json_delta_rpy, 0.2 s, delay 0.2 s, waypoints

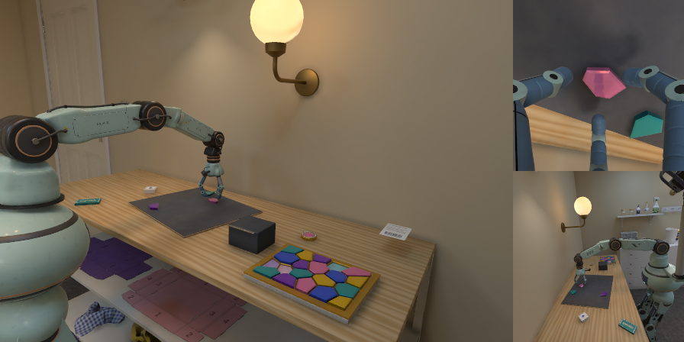R 697 -8 51, 0 0 -100, 22 97 0, 63, tips 0 -38 146, 32 18 146, -38 22 146. Base. Camera -329 -978 493, 79 57 -23, 59 -81 2

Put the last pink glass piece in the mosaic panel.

{"arm": {"position": {"x": 1.6, "y": 1.2, "z": -2.0}, "grip": 0.47, "thumb": {"thumb_x": 0.0, "thumb_y": -1.5, "thumb_z": 0.2}, "index": {"index_x": 2.8, "index_y": 1.9, "index_z": 0.9}, "middle": {"middle_x": 3.2, "middle_y": -2.2, "middle_z": 0.6}}, "base": {"forward": -0.1, "left": -0.4, "turn_left": 0.0}}
